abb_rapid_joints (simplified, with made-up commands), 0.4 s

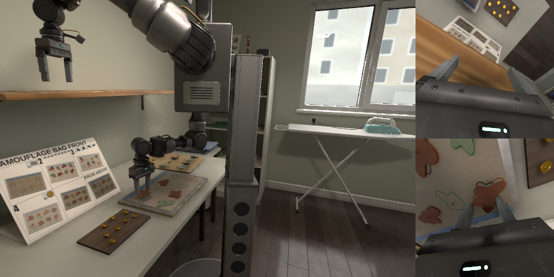R joints 0 3 -46 100 12 -99 64, 320 -44 52, 0 0 -100, 50 87 0, 51. L joints 125 8 -113 84 -78 36 163, 550 100 540, 0 0 -100, 0 100 0, 110. Torso joints 878. Base. Camera 14 881 524, 1 -97 -23, -100 -2 2
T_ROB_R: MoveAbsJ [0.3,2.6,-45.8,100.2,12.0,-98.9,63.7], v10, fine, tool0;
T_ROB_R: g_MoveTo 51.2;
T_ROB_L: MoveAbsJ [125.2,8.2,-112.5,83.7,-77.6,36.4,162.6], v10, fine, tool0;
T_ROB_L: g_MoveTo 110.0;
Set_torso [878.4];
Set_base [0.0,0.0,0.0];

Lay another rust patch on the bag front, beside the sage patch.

T_ROB_R: MoveAbsJ [-0.2,2.0,-45.0,96.8,11.9,-95.4,62.9], v50, fine, tool0;
T_ROB_R: g_MoveTo 41.3;
